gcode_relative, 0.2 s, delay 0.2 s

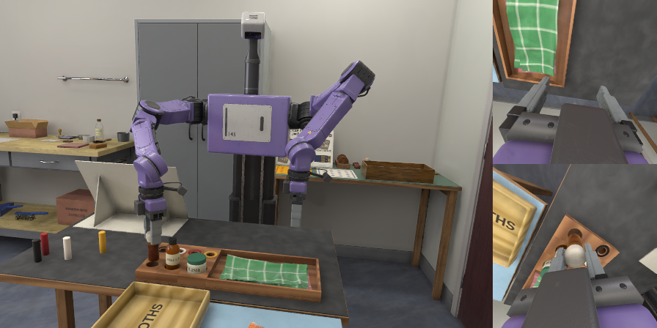R 632 -170 115, -1 0 -100, -69 -72 0, 38. L 453 230 152, -1 0 -100, -100 -3 1, 94. Base. Camera 1502 260 533, -96 -18 -20, -19 98 3

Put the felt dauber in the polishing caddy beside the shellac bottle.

T1 G91 G1 X0.0 Y0.0 Z0.0 A0.0 B0.0 C0.0 S0.0
